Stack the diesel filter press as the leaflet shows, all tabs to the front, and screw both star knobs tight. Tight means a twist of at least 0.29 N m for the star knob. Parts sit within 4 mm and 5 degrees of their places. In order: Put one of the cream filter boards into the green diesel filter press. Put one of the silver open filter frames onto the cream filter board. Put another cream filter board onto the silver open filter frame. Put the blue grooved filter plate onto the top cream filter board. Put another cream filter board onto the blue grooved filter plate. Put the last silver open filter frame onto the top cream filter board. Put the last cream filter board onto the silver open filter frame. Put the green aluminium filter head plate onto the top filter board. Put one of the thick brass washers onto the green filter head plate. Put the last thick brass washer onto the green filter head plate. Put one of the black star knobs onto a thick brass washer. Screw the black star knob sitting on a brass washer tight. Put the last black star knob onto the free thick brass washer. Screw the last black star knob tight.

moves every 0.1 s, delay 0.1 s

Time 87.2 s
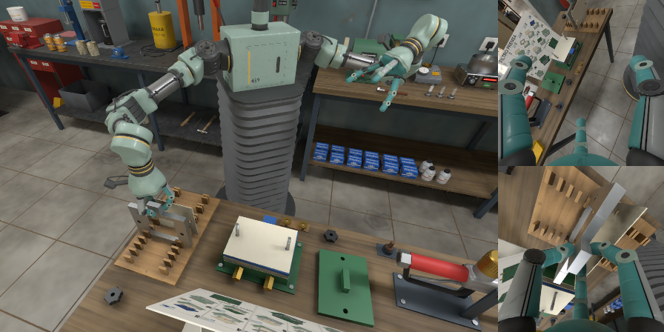C541 R433647371500600500530500595023t500481647i516510647m483510647e403602433 L595586440431561462452500588142t500582647i571459647m429459647e651599510

Rt500509494i490492493m509493493
Rt500518488i482487485m517487486
Rt500522487i479485483m520485484
Ri485485487m515486488
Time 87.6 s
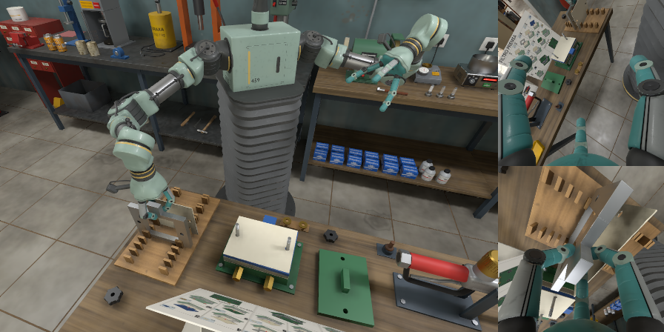C541 R433650371500600500530500595011t500482645i507509642m492509642e403605433 L595586440430561462452500588142t500582647i571459647m429459647e651599510

Rt500523487i489484491m512485491
Rt500522488i490484491m511484491
Ri490483491
hold
Ri491483490m510483490
hold
Rt500523487i492482490m509483490
hold
Rt500524487i493482491m508483491
hold
Rt500524486i494482491m507482491
hold
Ri495482492m506482492
hold
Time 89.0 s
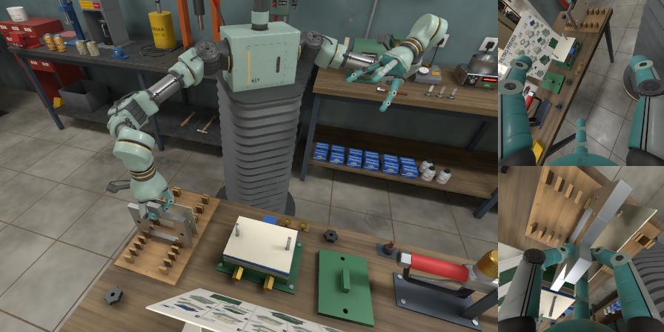C541 R433649371500600500530500595010t500481646i506507642m493507642e403605433 L595586440430561462452500588142t500582647i571459647m429459647e651599510

R501499501i496481492m505482492
hold
Rt500525485i498481493m504482492
R501499502
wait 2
R501499501
Rt500526485m503482493
R501494501
R501484501
R501474501
